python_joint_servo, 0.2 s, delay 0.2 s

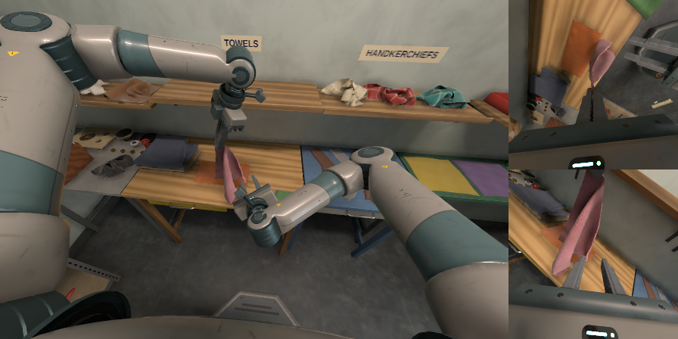R joints 74 10 -113 130 -1 -103 83, 534 70 970, 87 26 -42, 43 -83 35, 38. L joints 109 26 -104 106 97 -100 22, 579 176 1112, 5 35 -94, -80 -55 -24, 3. Torso joints 762. Base. Camera 135 9 1486, 67 7 -74, 10 -100 0
right.servo_j([1.287, 0.172, -1.977, 2.271, -0.022, -1.802, 1.449])
right.gripper.move(0.038)
left.servo_j([1.905, 0.460, -1.809, 1.842, 1.701, -1.745, 0.390])
left.gripper.move(0.003)
torso.move(0.762)
base.move(0.000, 0.000, 0.000)

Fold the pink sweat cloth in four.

right.servo_j([1.259, 0.172, -2.020, 2.306, -0.066, -1.849, 1.467])
right.gripper.move(0.036)
left.servo_j([1.892, 0.441, -1.811, 1.835, 1.695, -1.737, 0.407])
left.gripper.move(0.000)
